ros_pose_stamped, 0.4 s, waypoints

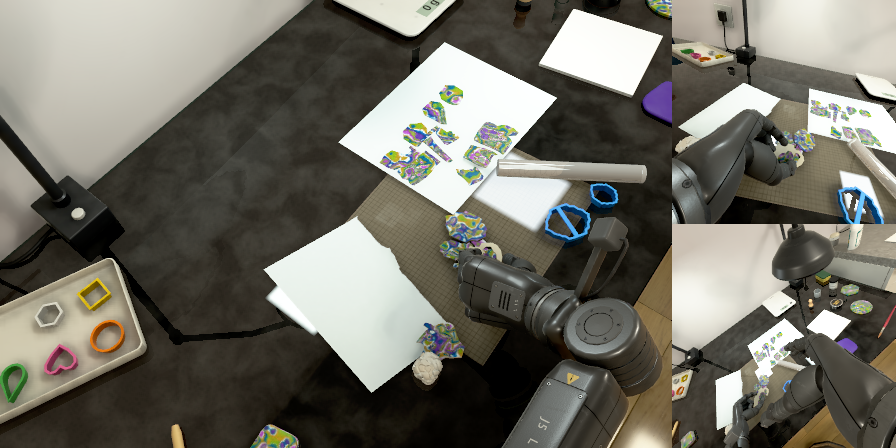R 480 -57 314, 16 76 -63, 88 -40 -25, 96, tips 15 -12 123, 21 106 124, 4 106 125, -13 107 122, -28 104 102. L 517 130 40, 55 -43 -71, -62 -79 0, 14, tips 15 -26 124, 15 -67 125, 6 -44 74, -10 -40 66, -21 -39 60. Camera 253 416 713, 51 -17 -85, -43 -90 -8
right_pose: {position: {x: 0.4805, y: -0.0569, z: 0.3141}, orientation: {x: -0.785, y: -0.445, z: -0.287, w: 0.322}}
right_gripper: {position: 0.0960}
right_thumb: {thumb_x: 0.0149, thumb_y: -0.0120, thumb_z: 0.1231}
right_index: {index_x: 0.0211, index_y: 0.1056, index_z: 0.1242}
right_middle: {middle_x: 0.0039, middle_y: 0.1063, middle_z: 0.1253}
right_ring: {ring_x: -0.0125, ring_y: 0.1067, ring_z: 0.1216}
right_little: {little_x: -0.0282, little_y: 0.1043, little_z: 0.1022}
left_pose: {position: {x: 0.5168, y: 0.1299, z: 0.0398}, orientation: {x: 0.874, y: -0.304, z: 0.360, w: 0.123}}
left_gripper: {position: 0.0141}
left_thumb: {thumb_x: 0.0148, thumb_y: -0.0262, thumb_z: 0.1242}
left_index: {index_x: 0.0153, index_y: -0.0668, index_z: 0.1254}
left_middle: {middle_x: 0.0062, middle_y: -0.0437, middle_z: 0.0742}
left_ring: {ring_x: -0.0097, ring_y: -0.0401, ring_z: 0.0657}
left_little: {little_x: -0.0215, little_y: -0.0394, little_z: 0.0597}

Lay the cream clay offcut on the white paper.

right_pose: {position: {x: 0.4804, y: -0.0569, z: 0.3142}, orientation: {x: -0.785, y: -0.445, z: -0.288, w: 0.322}}
left_pose: {position: {x: 0.5190, y: 0.1316, z: 0.0125}, orientation: {x: 0.874, y: -0.304, z: 0.359, w: 0.123}}
left_thumb: {thumb_x: 0.0147, thumb_y: -0.0261, thumb_z: 0.1242}
left_index: {index_x: 0.0144, index_y: -0.0668, index_z: 0.1250}
left_middle: {middle_x: 0.0061, middle_y: -0.0436, middle_z: 0.0748}
left_little: {little_x: -0.0213, little_y: -0.0395, little_z: 0.0597}
